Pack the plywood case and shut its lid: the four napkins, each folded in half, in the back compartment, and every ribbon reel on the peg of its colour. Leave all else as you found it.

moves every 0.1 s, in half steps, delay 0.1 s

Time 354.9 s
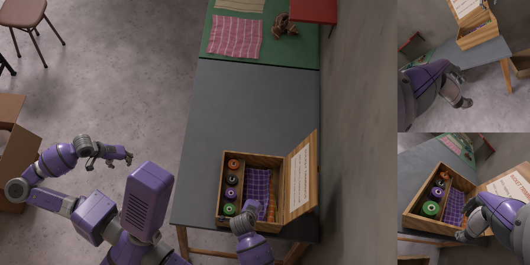C561 R545910381510599497538499593049t515514624i524578625m506579626r490541566e552884290 L411909437501600500404501471049t515486624i524421626m506421625r490460566e326881396

R554508420498478492500
R556508432498478492500
R558508442495478491500
R560512456495478491500e475508470
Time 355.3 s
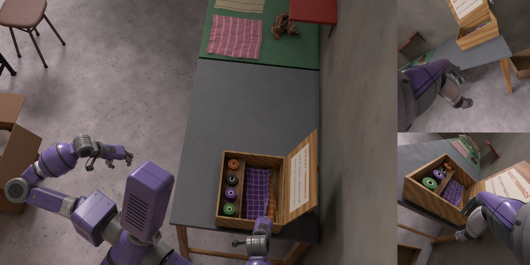C561 R556911365516599497523499597049t515514624i524578625m506579625r490541566e541885271 L411909437501600500404501471049t515486624i524421626m506421625r490460566e326881396

R564518467497476490500e484512482
R569522472499476490500
R571528474499474488500
R571534474499474488500
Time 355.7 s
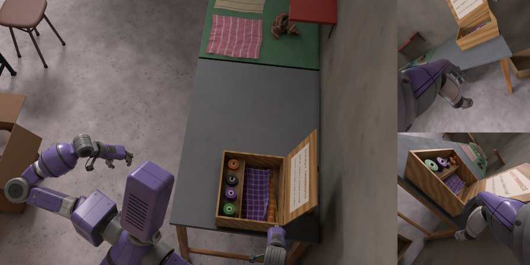C561 R570914357522597499506500600049t515514624i524578625m506579625r490541566e537887266 L411909437501600500404501471049t515486624i524421626m506421625r490460566e326881396

R569536478501474487500
R565536481501476487500
R554532487501478489500
R546530495501480489500
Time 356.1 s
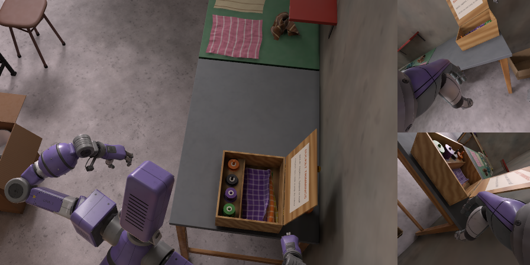C561 R585922352530595504488500599049t515514624i524578625m506579625r490541566e536887266 L411909437501600500404501471049t515486624i524421626m506421625r490460566e326881396

R541528505501482489500
R538526518502482491500
R538524531502482491500
R535524542504482491500
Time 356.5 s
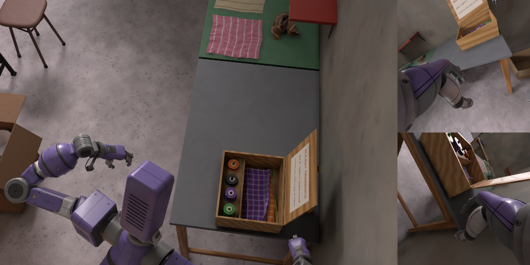C561 R594928353536593510474500597049t515514624i524578625m506579625r490541566e540887270 L411909437501600500404501471049t515486624i524421626m506421625r490460566e326881396

R531522550504484491500
R527520551502488493500
R524518554501492496500
R519516553501494496500
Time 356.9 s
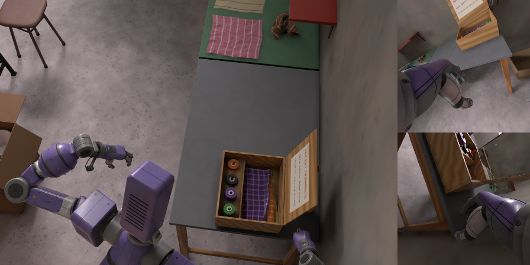C561 R601932363539590516463500593049t515514624i524578625m506579625r490541566e546887279 L411909437501600500404500471049t515486624i524421626m506421625r490460566e326881396

R516514556
R514512558501498498500
R514512563
R511512559
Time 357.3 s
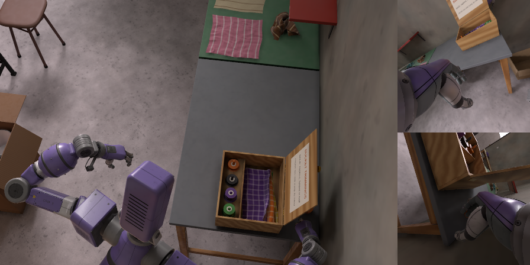C561 R605935375541590518460500592049t515514624i524578625m506579625r490541566e552888289 L411909437500600500404500471049t515486624i524421626m506421625r490460566e326881396

R510510557e519496551
R509506545501500498500
R507502531
R502504516
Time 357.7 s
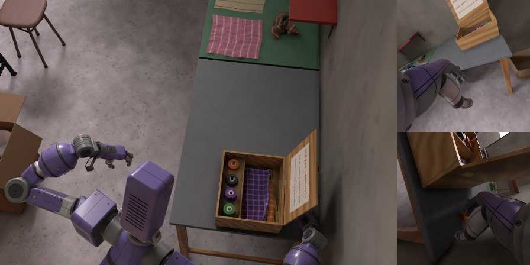C561 R607937387541589518460500592049t515514624i524578625m506579625r490541566e555888299 L411909437500600500404500471049t515486624i524421626m506421625r490460566e326881396

hold
R501500502
hold
Ri500501500m500501500
R501500504t500497500i500504500m500504500
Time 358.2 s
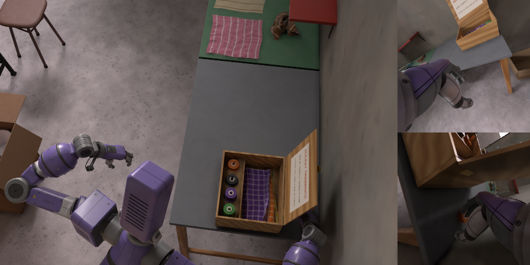C561 R607938389542589519460500592049t515514624i524578625m506579625r490541566e556888301 L411909437501600500404500471049t515486624i524421626m506421625r490460566e326881396

R503500510500498500500
R504502522t500497500
R505504532
R507504540
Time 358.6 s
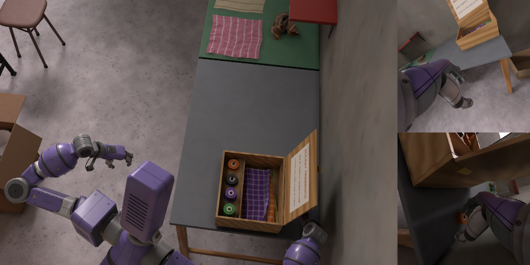C561 R608938393541589519459500591056t515512624i524582625m506583625r490541566e556889304 L411909437501600500404500471049t515486624i524421626m506421625r490460566e326881396

R508506542
R507506540
R507506533
R505506526
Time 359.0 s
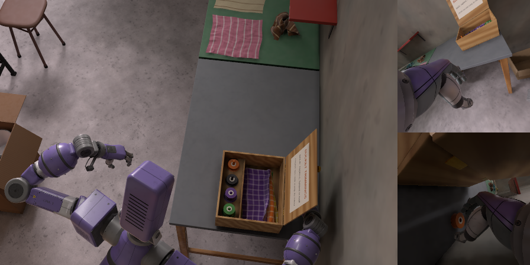C561 R610939401541589519459500591056t515511624i524582625m506583625r490541566e558889312 L411909437500600500404500471049t515486624i524421626m506421625r490460566e326881396

R504508520
R502508516
R502510514
R503510510
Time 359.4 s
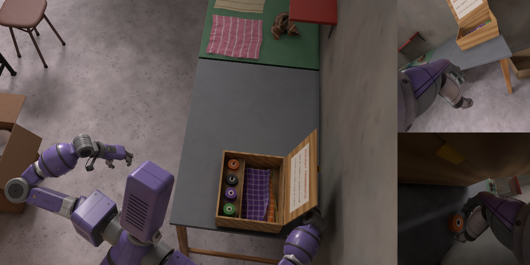C561 R610941405541589519459500591056t515511624i524582625m506583625r490541566e558890317 L411909437500600500404500471049t515486624i524421626m506421625r490460566e326881396

R502508506
R501504504
hold
hold
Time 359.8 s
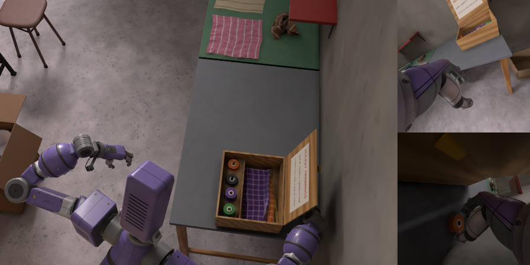C561 R611942406541589519459500591056t515511624i524582625m506583625r490541566e558891319 L411909437501600500404500471049t515486624i524421626m506421625r490460566e326881396

hold
R500504500
R500508500
R500510500498500501500
R500512500
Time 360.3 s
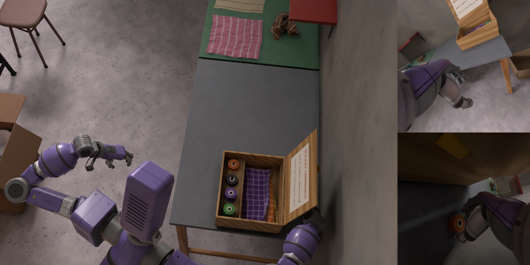C561 R611943406541589519459500591056t515511624i524582625m506583625r490541566e558892319 L411909437501600500404500471049t515486624i524421626m506421625r490460566e326881396

R500514500
R500512500
R500510500
R500506500
